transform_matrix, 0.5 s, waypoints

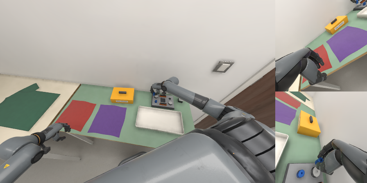R 540 -354 88, 1 0 -100, 88 47 1, 11, tips 17 32 123, 25 61 124, 6 58 124, -13 41 58. L 428 333 131, 0 0 -100, -90 43 0, 24, tips 17 -26 123, 25 -67 124, 6 -67 124, -13 -41 66. Base. Camera 121 -28 739, 59 -23 -78, -36 -93 0
right matrix: -0.471 0.882 0.007 0.540 0.882 0.471 0.000 -0.354 -0.003 0.006 -1.000 0.088; gripper: 0.011; thumb: 0.017 0.032 0.123; index: 0.025 0.061 0.124; middle: 0.006 0.058 0.124; ring: -0.013 0.041 0.058
left matrix: -0.427 -0.904 -0.002 0.428 -0.904 0.427 0.004 0.333 -0.003 0.003 -1.000 0.131; gripper: 0.024; thumb: 0.017 -0.026 0.123; index: 0.025 -0.067 0.124; middle: 0.006 -0.067 0.124; ring: -0.013 -0.041 0.066
base: 0.000 0.000 0.000

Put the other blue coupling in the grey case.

right matrix: -0.129 0.992 0.015 0.488 0.992 0.129 0.000 -0.456 -0.002 0.015 -1.000 0.085; gripper: 0.000; thumb: 0.019 0.050 0.117; index: 0.024 0.051 0.121; middle: 0.006 0.050 0.121
left matrix: -0.427 -0.904 -0.002 0.428 -0.904 0.427 0.004 0.333 -0.003 0.004 -1.000 0.131; gripper: 0.025
